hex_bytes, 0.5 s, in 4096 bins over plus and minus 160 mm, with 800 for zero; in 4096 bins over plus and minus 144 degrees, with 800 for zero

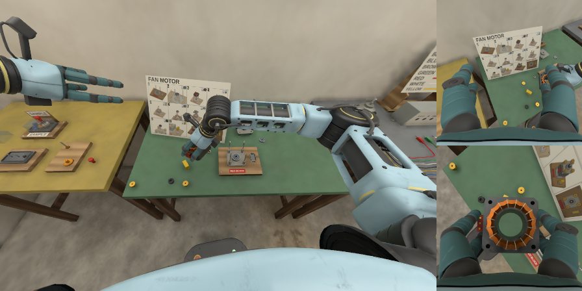R -82 448 332, -38 91 18, 54 6 84, 87, tips 19 -53 131, 19 50 132, -19 49 132, -19 -45 132. L -305 202 344, 35 57 74, 90 0 -43, 112, tips 19 66 131, 19 -66 131, -19 -66 131, -19 66 131. Base. Camera 1442, 0 79 61, 100 0 0

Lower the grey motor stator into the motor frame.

7FC8037FD8008008005BE8008008008008008008008008008008008008048078028008008000008008008008008008008008008008008008009570E883D
